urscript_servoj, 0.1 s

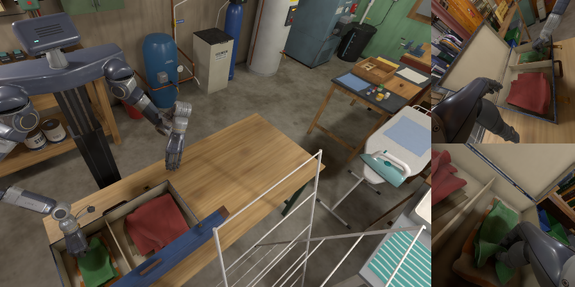R joints 60 58 -129 85 6 -42 88, 470 -241 59, 0 0 -100, 99 -11 0, 4, tips 15 33 125, 22 52 126, 1 52 126, -12 47 122, -28 49 109. L joints 44 43 -26 104 58 -112 -33, 454 249 383, 0 0 -100, -65 76 0, 96, tips 15 13 123, 21 -106 124, 4 -107 125, -12 -107 122, -28 -104 102. Torso joints 739. Base. Camera 1068 -73 1235, -49 47 -73, 62 78 9
servoj([1.0428, 1.0058, -2.2472, 1.4787, 0.1050, -0.7320, 1.5273]) # right
rq_move(245) # right
set_thumb([0.015, 0.033, 0.125]) # right
set_index([0.022, 0.052, 0.126]) # right
set_middle([0.001, 0.052, 0.126]) # right
set_ring([-0.012, 0.047, 0.122]) # right
set_little([-0.028, 0.049, 0.109]) # right
servoj([0.7613, 0.7463, -0.4461, 1.8181, 1.0189, -1.9593, -0.5767]) # left
rq_move(0) # left
set_thumb([0.015, 0.013, 0.123]) # left
set_index([0.021, -0.106, 0.124]) # left
set_middle([0.004, -0.107, 0.125]) # left
set_ring([-0.012, -0.107, 0.122]) # left
set_little([-0.028, -0.104, 0.102]) # left
set_torso([0.739])
set_base([0.000, 0.000, 0.0000])

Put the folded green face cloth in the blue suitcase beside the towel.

servoj([1.0383, 1.0135, -2.2417, 1.4853, 0.1166, -0.7367, 1.5220]) # right
rq_move(255) # right
set_thumb([0.020, 0.077, 0.102]) # right
set_index([0.018, 0.027, 0.113]) # right
set_middle([0.005, 0.039, 0.119]) # right
set_ring([-0.012, 0.048, 0.122]) # right
set_index([0.021, -0.107, 0.123]) # left
set_base([0.000, 0.000, -0.0001])
